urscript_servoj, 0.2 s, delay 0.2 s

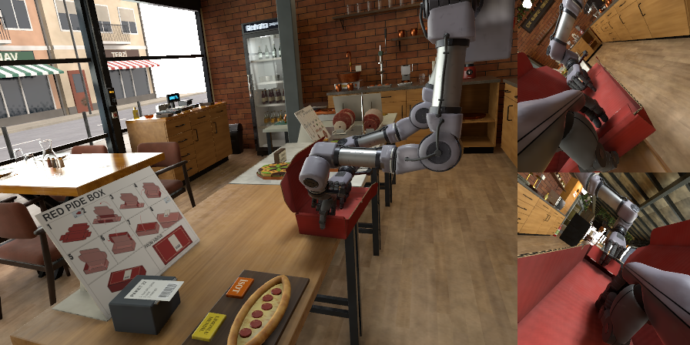R joints 12 -7 61 59 -77 -102, 407 -3 812, 1 45 -89, 4 89 45, 0, tips 21 44 80, 21 52 126, 5 43 74, -11 40 66, -27 37 59. L joints -3 8 96 46 -83 -90, 382 213 847, 14 -2 -99, -5 100 -2, 49, tips 15 -15 124, 23 -79 125, 5 -79 125, -11 -40 66, -27 -38 60. Torso joints 616. Base. Camera -37 1245 1339, 51 -81 -27, -86 -50 -11
servoj([0.2175, -0.1275, 1.0566, 1.0218, -1.3525, -1.7859]) # right
rq_move(255) # right
set_thumb([0.021, 0.044, 0.080]) # right
set_index([0.021, 0.052, 0.126]) # right
set_middle([0.005, 0.043, 0.074]) # right
set_ring([-0.011, 0.040, 0.066]) # right
set_little([-0.027, 0.037, 0.059]) # right
servoj([-0.0592, 0.1466, 1.6679, 0.8094, -1.4431, -1.5795]) # left
rq_move(124) # left
set_thumb([0.015, -0.015, 0.124]) # left
set_index([0.023, -0.079, 0.125]) # left
set_middle([0.005, -0.079, 0.125]) # left
set_ring([-0.011, -0.040, 0.066]) # left
set_little([-0.027, -0.038, 0.060]) # left
set_torso([0.616])
set_base([0.000, 0.000, 0.0000])

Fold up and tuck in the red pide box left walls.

servoj([0.2187, -0.1345, 1.0246, 1.0055, -1.3237, -1.8096]) # right
set_index([0.020, 0.041, 0.122]) # right
set_middle([0.005, 0.044, 0.074]) # right
servoj([-0.0598, 0.1886, 1.6668, 0.8626, -1.4498, -1.5855]) # left
rq_move(127) # left
set_index([0.023, -0.079, 0.126]) # left
set_middle([0.005, -0.078, 0.125]) # left
set_ring([-0.011, -0.041, 0.066]) # left
set_torso([0.615])
set_base([0.000, 0.000, 0.0001])
